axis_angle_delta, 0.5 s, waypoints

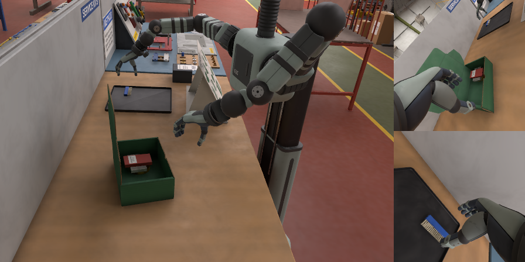R 467 -568 110, 1 1 -100, 98 -21 0, 72, tips 13 -3 104, 17 81 106, 3 81 105, -11 82 102. L 410 269 220, 12 -16 -98, -63 75 -20, 53, tips 12 -6 105, 17 -72 105, 3 -72 105, -10 -73 102. Base. Camera 714 1106 747, -31 -81 -49, -94 32 7

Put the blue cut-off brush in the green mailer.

right position: -0.1 -0.6 -3.3; rotation: -0.21 0.02 -0.98 0.8; gripper: 7.3; thumb: 0.0 0.0 0.0; index: 0.0 0.0 0.0; middle: 0.0 0.0 0.0; ring: 0.0 0.0 0.0
left position: 0.0 0.0 0.0; rotation: -0.98 0.20 -0.01 0.1; gripper: 5.3; thumb: 0.1 0.1 0.0; index: 0.0 0.1 0.0; middle: 0.0 0.0 0.0; ring: 0.0 0.0 0.0
base: 0.0 0.0 0.0
